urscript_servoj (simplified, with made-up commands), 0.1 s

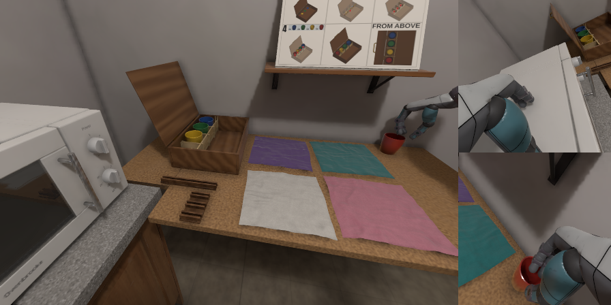R joints 124 72 -79 45 101 -67 -33, 757 -856 1014, 0 0 -100, 100 6 0, 23, tips 21 36 153, 30 80 154, 6 80 155. L joints 42 89 35 128 94 -96 38, 495 428 1213, 0 0 -100, -100 0 0, 119, tips 21 14 152, 30 -130 154, 6 -130 154. Torso joints 356. Base. Head -12 31. Camera 247 -18 1328, 84 -17 -52, -20 -98 0
right: servoj([2.1698, 1.2517, -1.3860, 0.7902, 1.7653, -1.1758, -0.5749])
right: rq_move(205)
right: set_thumb([0.021, 0.036, 0.153])
right: set_index([0.030, 0.080, 0.154])
right: set_middle([0.006, 0.080, 0.155])
left: servoj([0.7304, 1.5536, 0.6022, 2.2376, 1.6328, -1.6738, 0.6612])
left: rq_move(0)
left: set_thumb([0.021, 0.014, 0.152])
left: set_index([0.030, -0.130, 0.154])
left: set_middle([0.006, -0.130, 0.154])
set_torso([0.356])
set_base([0.000, 0.000, 0.0000])
set_head([-0.2023, 0.5492])

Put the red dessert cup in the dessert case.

right: servoj([2.1579, 1.2537, -1.3834, 0.7906, 1.7709, -1.1677, -0.5793])
right: rq_move(206)
right: set_middle([0.006, 0.080, 0.154])
set_base([0.000, 0.000, -0.0001])
set_head([-0.2014, 0.5504])
